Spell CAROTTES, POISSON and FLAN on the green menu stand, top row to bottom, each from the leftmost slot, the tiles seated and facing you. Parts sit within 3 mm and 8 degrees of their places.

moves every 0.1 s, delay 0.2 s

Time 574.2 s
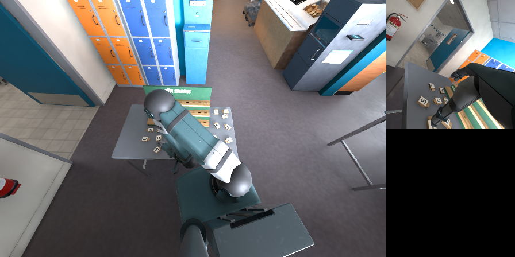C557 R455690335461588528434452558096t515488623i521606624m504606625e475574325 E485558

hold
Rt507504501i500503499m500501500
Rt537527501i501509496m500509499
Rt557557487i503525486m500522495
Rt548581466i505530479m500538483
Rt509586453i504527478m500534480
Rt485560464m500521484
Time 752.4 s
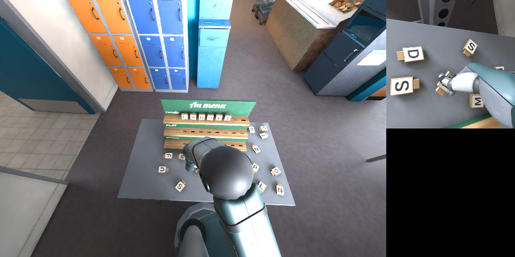C557 R507696315545580540441560446000t552562610i521542563m504552620e517560269 E570558

R515476514509521505500
R519476519511526506500
R522476521512529508500
R524477522513531509500
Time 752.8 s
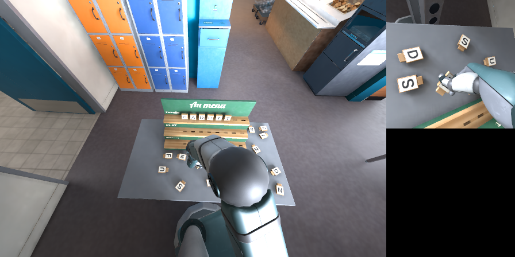C557 R512686320550578538428561468000t552562610i521542563m504552620e523553266 E570558

R525478523513531510500
R526479523513530511500
R527479523513530511500
R528480522513530512500
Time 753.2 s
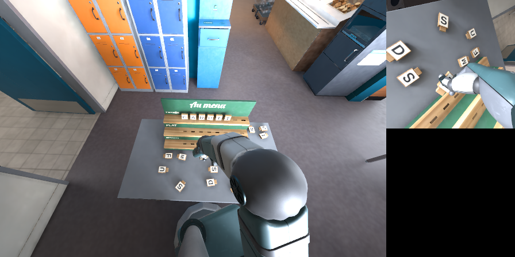C557 R522677329554579528416552514000t552562610i521542563m504552620e531548262 E570558

R529480523513529513500
R529479522514528513500
R530480521514528514500
R531480521514528515500
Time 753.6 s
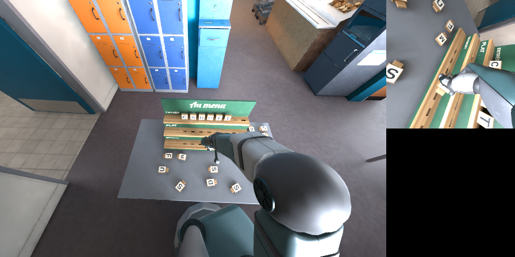C557 R533669338550584521424531557000t552562610i521542563m504552620e538544259 E570558

R531481521514527516500
R532481520515526517500
R532481520516525517500
R533482519516524518500
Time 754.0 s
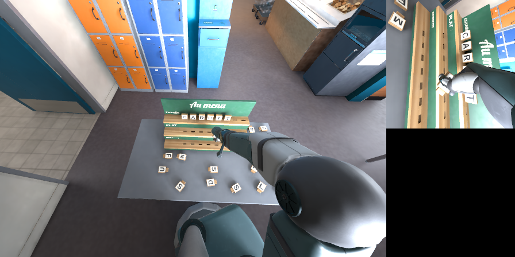C557 R545661347538590521449501586000t552562610i521542563m504552620e544542257 E570558

R533483519517523519500
R534485519518522519500
R534486520518520519500
R532490520517518519500
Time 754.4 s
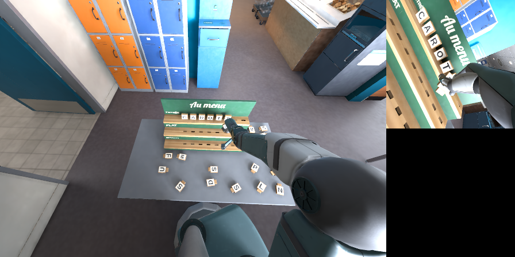C557 R558653355521592532485471594000t552562610i521542563m504552620e550543258 E570558

R528495521516515517500
R521502519512510512500
R514506517508506508500
R507505510
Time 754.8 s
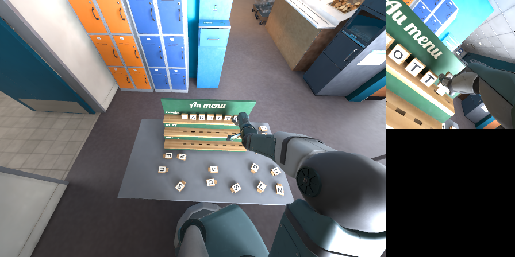C557 R569650365508587549518450585000t552562611i521542563m504552620e555548263 E570558

hold
hold
hold
hold
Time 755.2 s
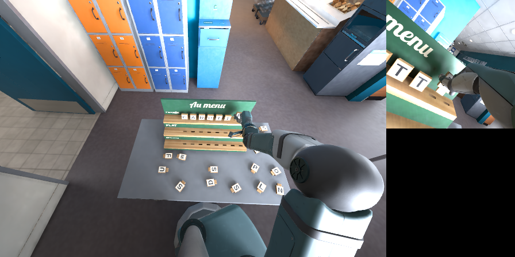C557 R572651368505585553523447582000t552562611i521542563m504552620e556551266 E570558

R498502502495500503500
R496505504489501505500
R496505507486501506500
R498505510487501505500
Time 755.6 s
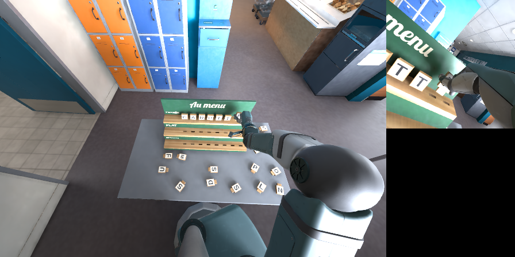C557 R571653369503588547525454585000t552562610i521542563m504552620e555550265 E570558

R500506510490501504500
R503508508493501502500
R504507507
R504506506
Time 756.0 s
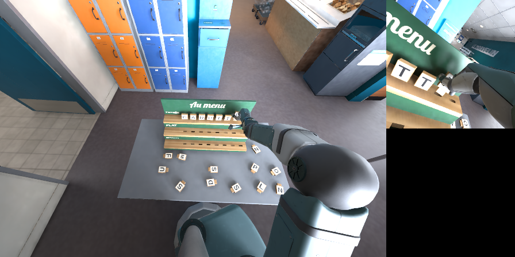C557 R570655372498594534529468590000t552562610i521542563m504552620e555552267 E570558

R503505504
R503504503
R502503503
R502502503
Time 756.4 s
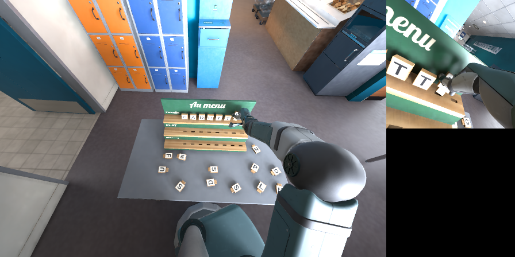C557 R572658374498595532529470591000t552562610i521542563m504552620e556555269 E570558

R502502502
R502502501
R501502499503500499500
R501502497508500498500
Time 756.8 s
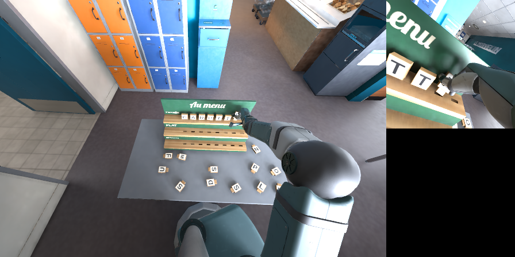C557 R572659375498595532529470591000t552562610i521542563m504552620e556556270 E570558

R500503496511499496500
R500504496512498495500
R500503497508499496500
hold
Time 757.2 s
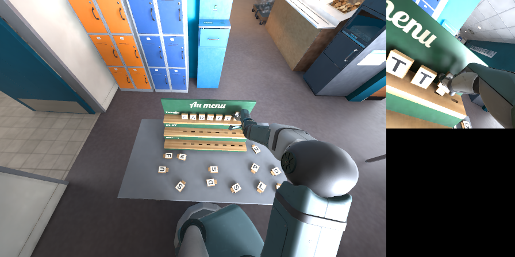C557 R573659375502590543527458587000t552562610i521542563m504552620e557557271 E570558

R500500499501500500500
hold
R501500500
hold
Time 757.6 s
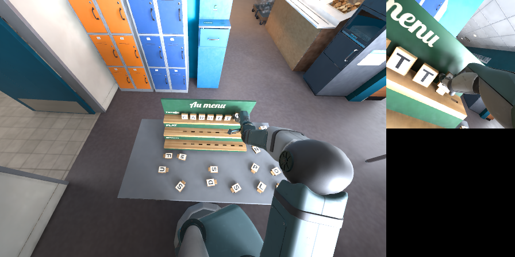C557 R572660374503588548525453585000t552563610i521542563m504552620e557557272 E570558

hold
R500502498505499497500
R499504496509498494500
R498506496510498493500
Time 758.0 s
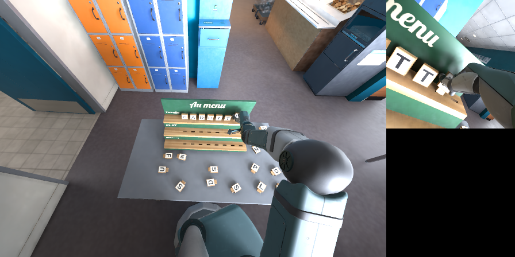C557 R573660374503587548525452584000t552563610i521542563m504552620e557558272 E570558

R499507496509498494500
R499504497506499495500
R500503498503499496500
R500501499
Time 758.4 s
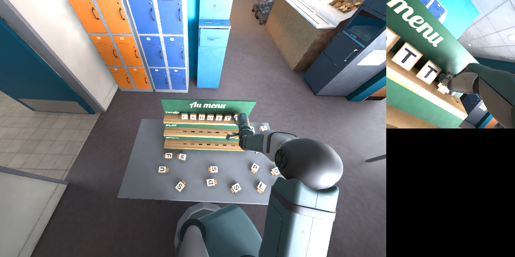C557 R572662373510579560517439577000t552563610i521542563m504552620e557562275 E570558

R500501499501500500500
hold
R501500500500500500500
Rt506491503m501499501
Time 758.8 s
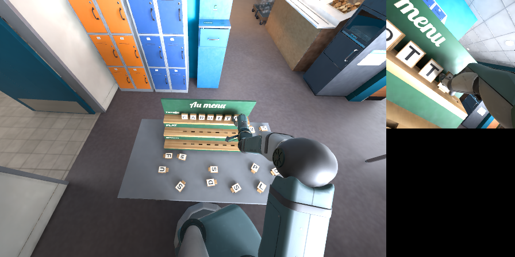C557 R572662373511578562516437576000t552563610i521542563m504552620e557562275 E570558

Rt505490504m501497500
Rt504489504
Rt502489505m500498500
Rt501489504m500500501
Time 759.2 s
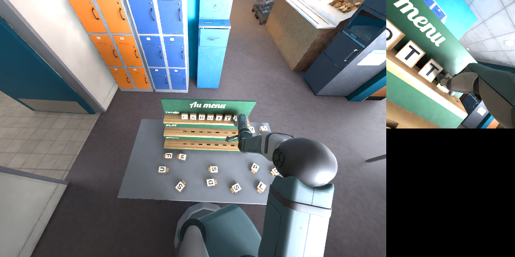C557 R572662373511578561516438577000t557555613i521542563m505550621e557562275 E570558

Rt500490503m499502502
Rt500494502m499503502
Rt500495501
Rt501496500
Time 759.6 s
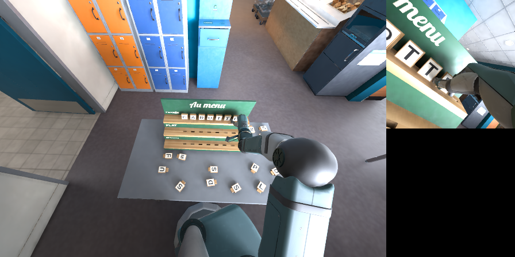C557 R572662373511578561516438577000t557543618i521542563m504550622e557562275 E570558

Rt500496501
Rt499496501
Rt499496501
Rt500496501
R500500497t499500500
R498500487498501503500t499500500
R496500476496502507500t499499500
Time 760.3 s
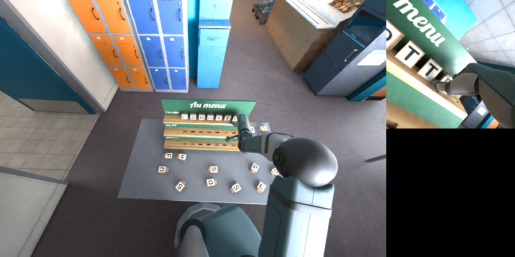C557 R572662373511578561516438576000t557540618i521542563m504552623e557562275 E570558

R492503467492504513500t499501500
R489508463488506520500t498504499
R486513462485509525500
R484516462483511526500t498503499
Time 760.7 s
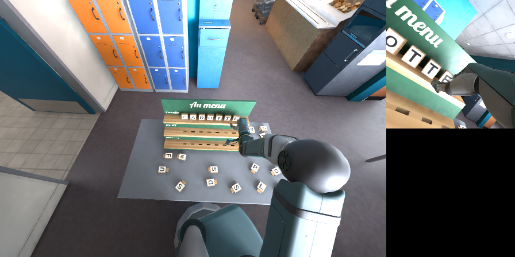C557 R569663362502584555527447580000t556540618i521542563m504552623e556555270 E570558

R482518463482512526500t499503499
R481518463482514525500t499503499
R480518463482515524500
R479518463481516522500
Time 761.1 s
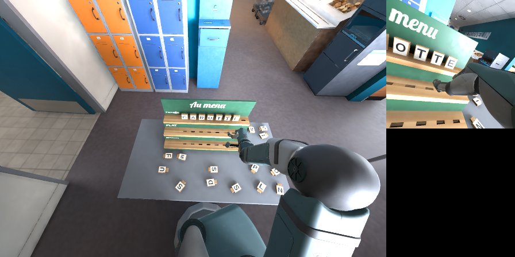C557 R561670346476590536555482582000t554545617i521542563m504552623e554549264 E570558

R477518462480517520500t499501500
R476517461480518518500
R475516460480519517500
R473515460479519514500
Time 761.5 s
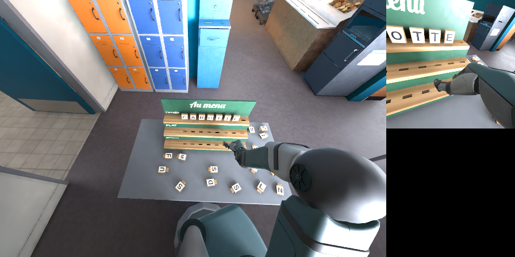C557 R551678329455587521572522566000t553546616i521542563m504552623e551546262 E570558

R472514460479519512500
R471513459478519510500
R471511461478518507500
R473510465480516504500
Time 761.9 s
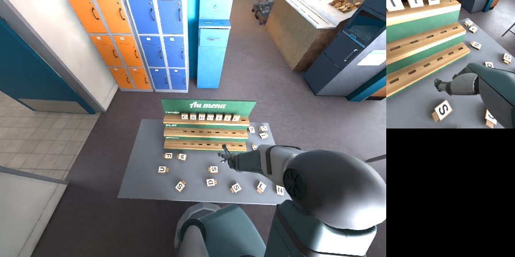C557 R540684312442581511579552533000t552547616i521542563m504552623e546545261 E570558

R479511473484512501500
R485511482489508500500
R493507492494504500500
R498503497
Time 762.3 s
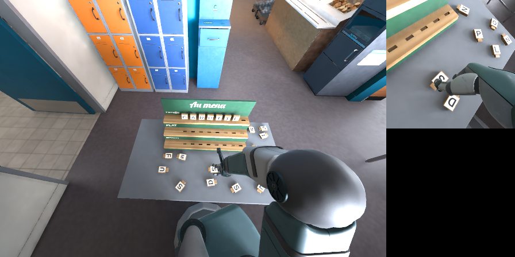C557 R530689299440580503580560501000t552547616i521542563m504552623e540547263 E570558

R500500500
hold
hold
hold
B504500500
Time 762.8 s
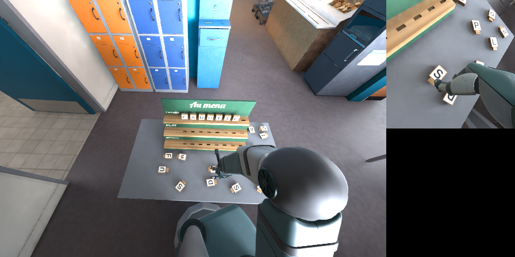C557 R529690297440580502580560497000t552547616i521542563m504552623e539547263 E570558

B516500500
B531500500
B539500500
B534500500
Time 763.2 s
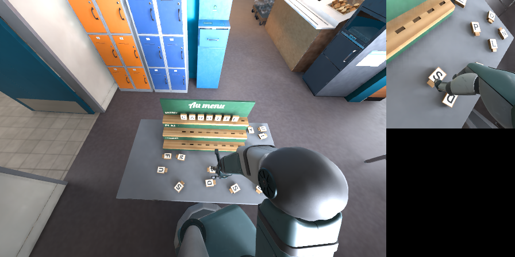C557 R529690298440580502580560497000t552547616i521542563m504552623e540547264 E570558

B520500500
hold
hold
hold
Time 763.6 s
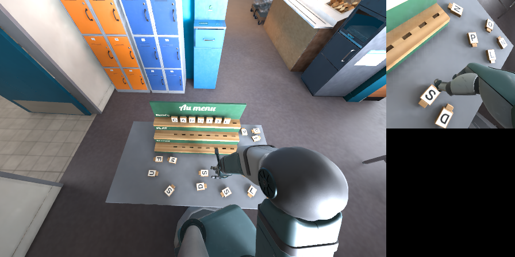C557 R528690297440580502580560497000t552547616i521542563m504552623e539548263 E570558

hold
hold
hold
hold
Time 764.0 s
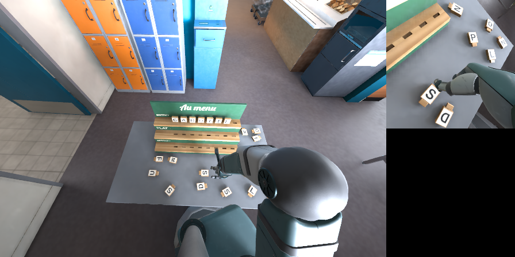C557 R528690297440580502580560497000t552547616i521542563m504552623e539547263 E570558

hold
hold
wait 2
Rt503503497m501492494
hold
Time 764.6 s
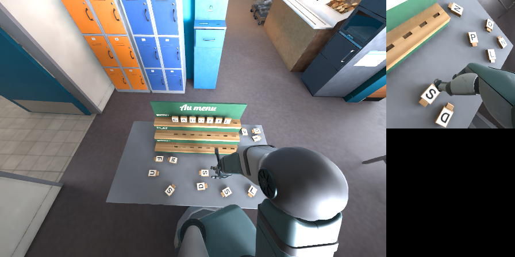C557 R529690297440580502580560497000t552547616i521542563m504552623e539547263 E570558

Rt503503498m501493495
Rt502503498m500496495
Rt503502498
Rt503501498m500498496
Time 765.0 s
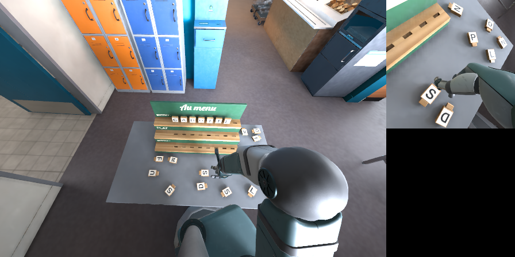C557 R529690297440580502580560497000t556550613i521542563m505543616e539547263 E570558

Rt503501498
Rt503501498
Rt503501498
Rt503501498
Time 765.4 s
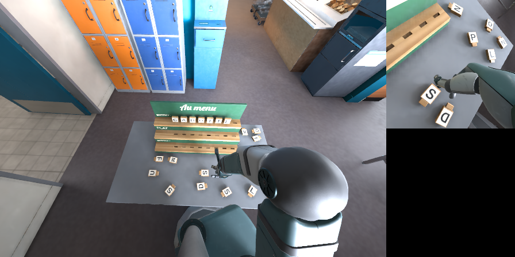C557 R529690297440580502580560497000t560552611i521542563m505541612e539547263 E570558

Rt502502498
Rt502502498
R499500500t501498500
R492501501
R484503501t501498500
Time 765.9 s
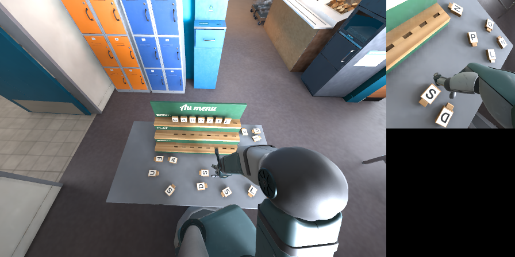C557 R529690297440580502580560497000t563554608i521542563m505541612e539547263 E570558

R478506502t500499500
R476509502500499500500
R480513502
R487515501
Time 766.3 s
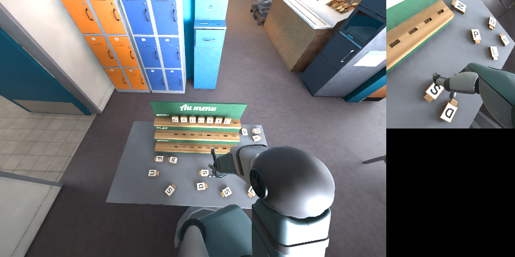C557 R522692298440580501580560497000t564551608i521542563m505541612e534550265 E570558

R494516500
R498515500
R500512500
R500509500
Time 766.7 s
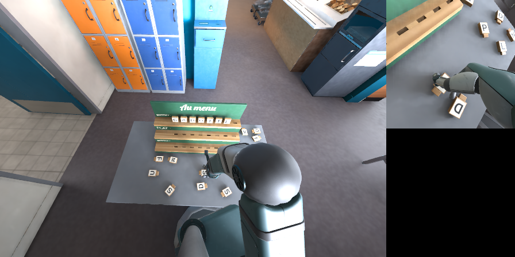C557 R517698298440580501580560498000t564551608i521542563m505541612e530555269 E570558

R500506501
R500504502
R500502503
R500501502
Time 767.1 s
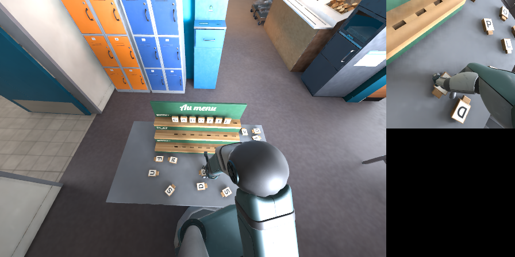C557 R517702299440580501580560498000t564551609i521542563m505541612e530557271 E570558

R500502501
R500502500
Ri499500500m500501500
Ri499500501m500502501
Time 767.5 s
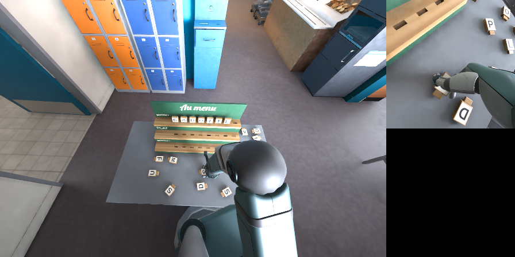C557 R517702300440580501580560498000t564551609i521542563m505540611e530558272 E570558

hold
Ri499500502m501503503
Rt492507501i500500501m500504503
Rm500504504
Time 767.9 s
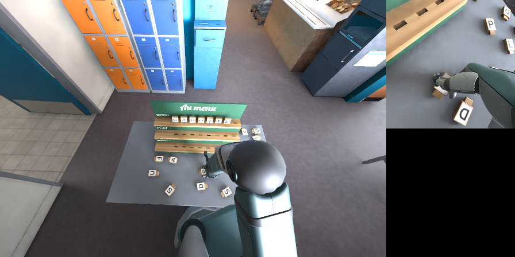C557 R517702300440580501580560498000t564551609i520542564m505541611e530558272 E570558

Rt492508500
Rt492508500i501500499m500504503
Rt492508499i501500498m500503502
Rt492508499
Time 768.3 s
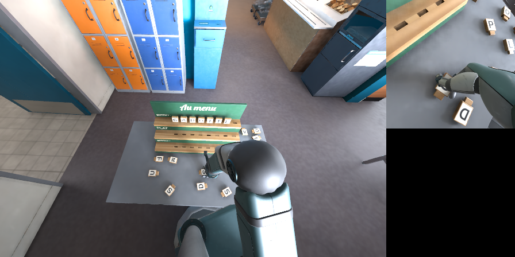C557 R516702300440580501580560498000t556557610i520542564m505541613e530558272 E570558

R501503498m500502501
R501503498499501500500t494505499i500500501
hold
Rt494506499
hold
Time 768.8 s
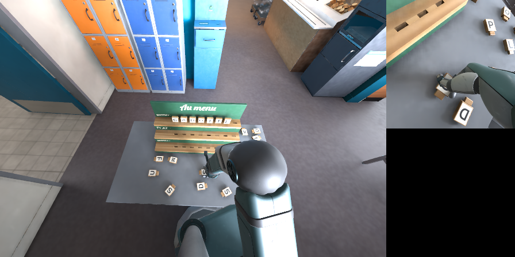C557 R517702300440580502580560498000t555558611i521542563m505542613e530558272 E570558

hold
R500501498
R500498498
R500494499
R500490500
R500487500
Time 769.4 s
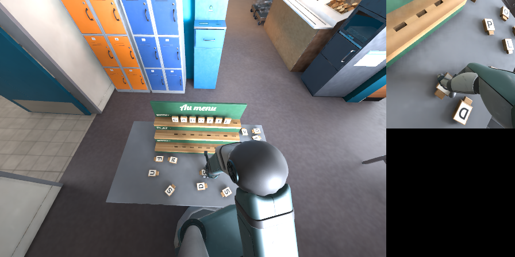C557 R517701300440580502580560498000t555560610i521542564m505545614e530557271 E570558

R500487499
R500491500
hold
R500499500
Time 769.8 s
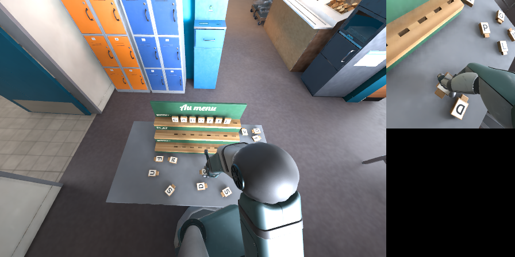C557 R517696300440580502580560497000t555560610i521542564m505545614e531553268 E570558

hold
Rt493504499m500504503
Rt492505499m500505503
Rt492505499m500505503
